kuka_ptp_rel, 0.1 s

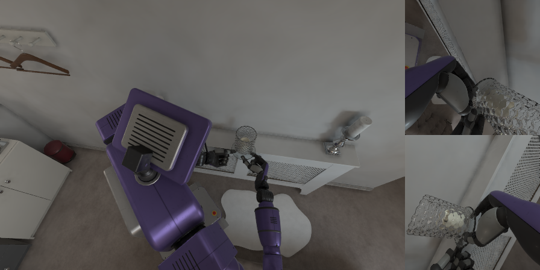R joints 26 40 -57 105 56 -17 88, 671 -14 22, -4 99 -15, 92 -2 -38, 40, tips 29 36 218, 26 129 220, 11 77 130, -17 70 115, -38 69 104. L joints 9 24 -57 126 -19 -79 -154, 612 81 5, 90 -42 -12, -5 -36 93, 0, tips 37 -77 140, 29 -91 220, 11 -76 130, -17 -70 116, -39 -68 105. Torso joints 582. Camera 97 -344 1336, 26 45 -85, 82 -57 -5

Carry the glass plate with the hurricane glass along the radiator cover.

R: PTP_REL {A1 0.07, A2 0.01, A3 -0.08, A4 -0.05, A5 0.06, A6 0.04, A7 -0.02}
R: GRIP(25.5)
L: PTP_REL {A1 0.02, A2 0.04, A3 0.04, A4 -0.09, A5 0.06, A6 0.11, A7 0.02}
L: SET_index({index_x 1.1, index_y 2.4, index_z -1.1})
